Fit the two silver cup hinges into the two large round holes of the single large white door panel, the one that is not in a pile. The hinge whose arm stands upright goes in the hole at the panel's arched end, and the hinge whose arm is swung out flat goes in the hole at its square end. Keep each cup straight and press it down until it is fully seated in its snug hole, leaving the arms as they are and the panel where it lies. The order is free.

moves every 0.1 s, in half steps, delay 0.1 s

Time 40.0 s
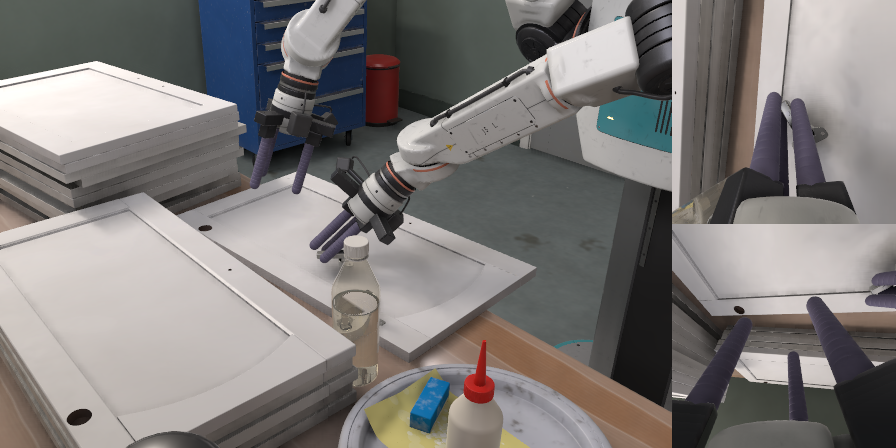C527 R471623525471595489595528490074e557491544 L492643501432573504543535583016e596542443

L502498501
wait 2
L504498501500502500500
hold
L503496499500500500500
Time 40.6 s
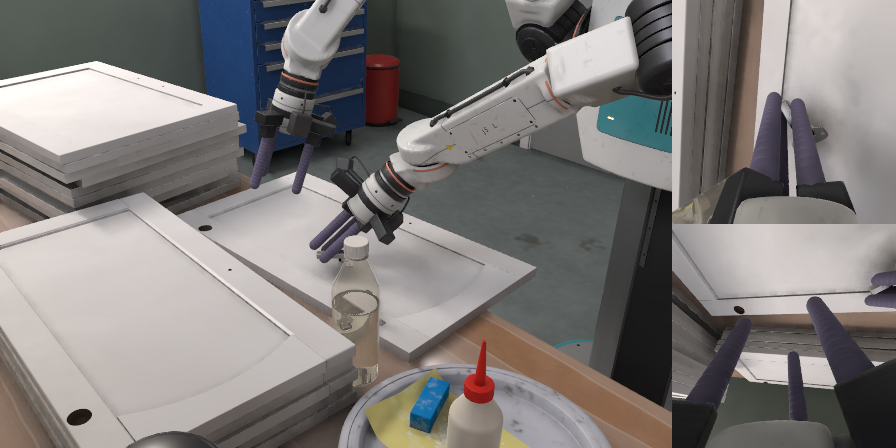C527 R471623525471595489595528490074e557491545 L492643501432574504544535583016e596542443

hold
hold
L503504499502500501500
L504512499
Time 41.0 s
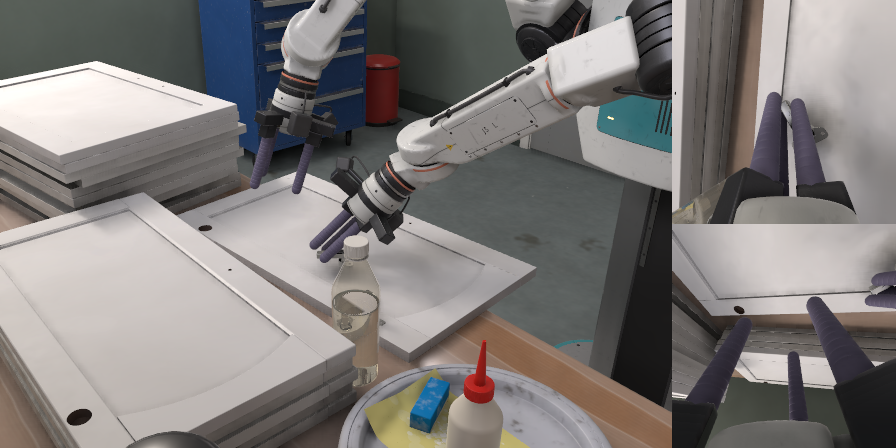C527 R471623525471595489595528490074e557491545 L492643501433574504544535583016e596542443

L503512499
L502508501
L504504501
L504500499500500500520
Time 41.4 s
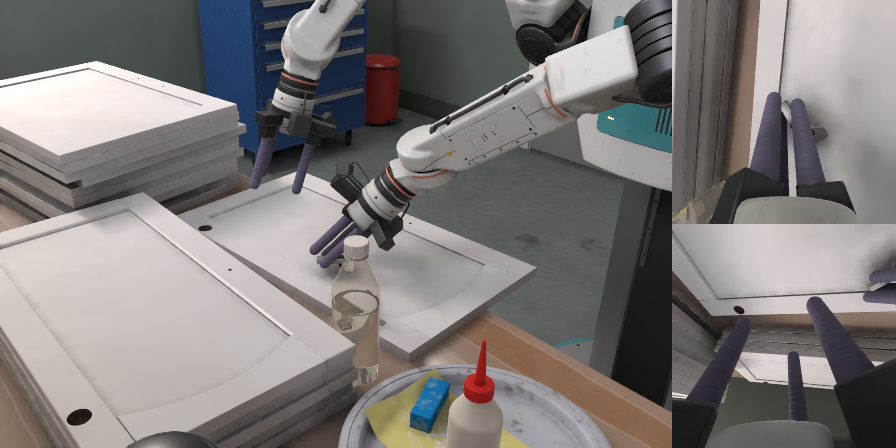C527 R471623525471595489595528490074e557491545 L492645501432574505544535583016e596544442

L503498499
hold
hold
L504496499500500500504
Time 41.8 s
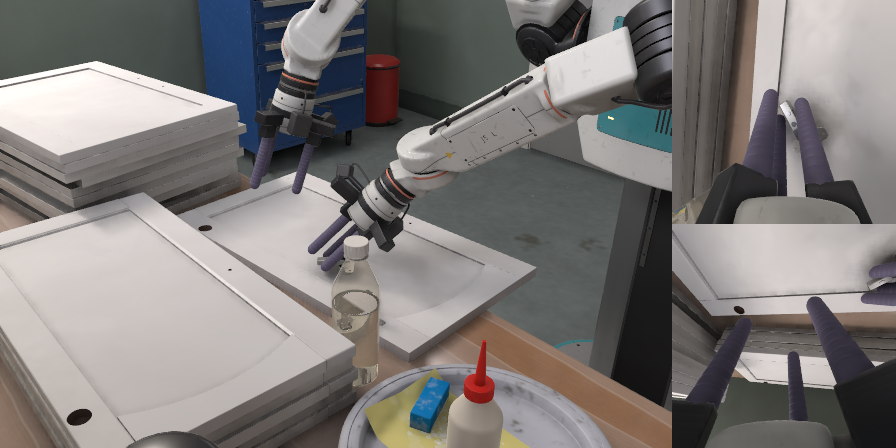C527 R471623525471595489595528490074e557491545 L492646501433574505544535583036e596544442

L513486500e504486499
L522470497500500500507e510474495
L536456494e520462484
L550446490500500500509e529452476
